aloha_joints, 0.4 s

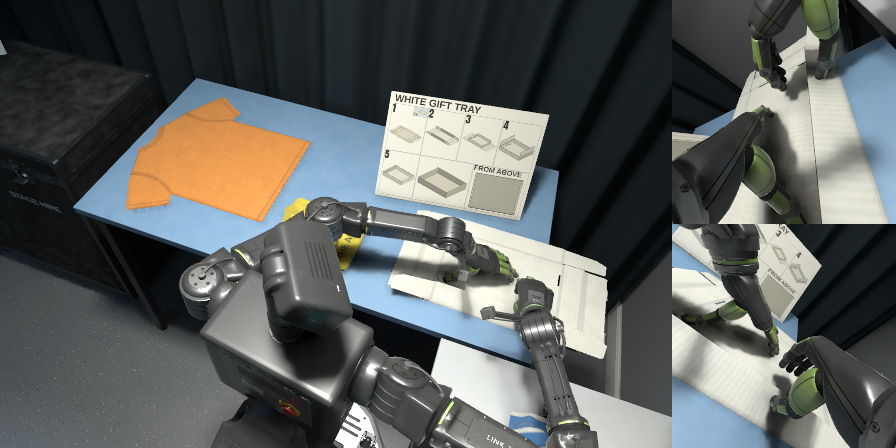R joints 56 101 -59 126 66 -32 32, 431 -378 845, 33 5 -94, 93 17 33, 44, tips 12 16 124, 21 74 125, 4 75 125, -12 75 122, -27 77 109. L joints 88 -18 -88 55 -104 55 -162, 473 -273 795, 2 0 -100, -51 86 -1, 96, tips 13 37 105, 19 -132 106, 4 -149 107, -13 -131 104, -31 -125 83. Torso joints 232. Base. Camera -323 -269 1892, 56 29 -78, 48 -88 1
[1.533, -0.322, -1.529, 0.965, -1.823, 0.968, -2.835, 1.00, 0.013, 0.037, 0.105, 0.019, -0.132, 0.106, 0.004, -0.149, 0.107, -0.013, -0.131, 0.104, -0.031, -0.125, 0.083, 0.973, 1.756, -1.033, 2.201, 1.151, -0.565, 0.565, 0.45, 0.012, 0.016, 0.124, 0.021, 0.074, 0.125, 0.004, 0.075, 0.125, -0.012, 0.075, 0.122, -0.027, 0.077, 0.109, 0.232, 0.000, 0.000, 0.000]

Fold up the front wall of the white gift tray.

[1.508, -0.324, -1.542, 0.954, -1.822, 0.956, -2.854, 1.00, 0.015, 0.036, 0.106, 0.020, -0.131, 0.107, 0.010, -0.136, 0.117, -0.013, -0.131, 0.104, -0.031, -0.125, 0.084, 0.960, 1.736, -1.084, 2.185, 1.042, -0.502, 0.644, 0.29, 0.027, 0.040, 0.121, 0.021, 0.074, 0.125, 0.004, 0.075, 0.125, -0.012, 0.075, 0.122, -0.027, 0.077, 0.109, 0.231, 0.000, 0.000, -0.001]
